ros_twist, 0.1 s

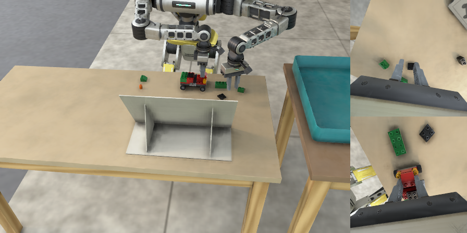R 312 144 83, 0 0 -100, 99 10 0, 30. L 409 300 92, 0 0 -100, 54 -84 0, 26. Base. Camera 1622 380 948, -73 -21 -65, -26 97 -3

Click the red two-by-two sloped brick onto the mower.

right_twist: {linear: {x: -0.008, y: -0.008, z: -0.018}, angular: {x: 0.00, y: 0.00, z: 0.00}}
right_gripper: {position: 0.000}
left_twist: {linear: {x: 0.000, y: 0.000, z: 0.000}, angular: {x: 0.00, y: 0.00, z: 0.00}}
left_gripper: {position: 0.026}
cmd_vel: {linear: {x: 0.000, y: 0.000}, angular: {z: 0.00}}
